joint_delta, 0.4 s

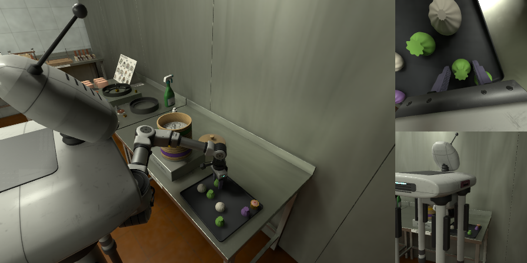R joints -67 95 103 107 89 76 -25, 704 121 22, 0 0 -100, 25 97 0, 53. Torso joints 683. Base. Camera 189 -452 872, 46 69 -56, 83 -56 -1

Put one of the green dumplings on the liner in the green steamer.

R500500500500500500500487 B500500500
